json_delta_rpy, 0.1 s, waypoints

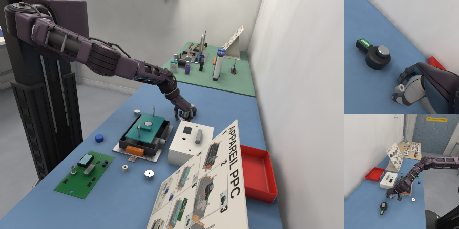R 571 114 873, 0 0 -100, 98 18 0, 27, tips 13 19 105, 20 59 106, 5 60 105, -9 34 54, -18 33 49. Base. Camera 817 -650 1358, -31 81 -50, 90 42 11

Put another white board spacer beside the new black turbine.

{"arm": {"position": {"x": -0.9, "y": -4.5, "z": 20.6}, "rotation": {"roll": 0.5, "pitch": 0.2, "yaw": -0.5}, "grip": 0.33, "thumb": {"thumb_x": -1.0, "thumb_y": 0.7, "thumb_z": -0.1}, "index": {"index_x": 0.2, "index_y": 0.3, "index_z": -0.5}, "middle": {"middle_x": 0.0, "middle_y": -1.6, "middle_z": -0.1}, "ring": {"ring_x": 0.1, "ring_y": 0.1, "ring_z": 1.4}, "little": {"little_x": -0.1, "little_y": 0.1, "little_z": 0.9}}, "base": {"forward": 0.1, "left": -0.2, "turn_left": 0.0}}
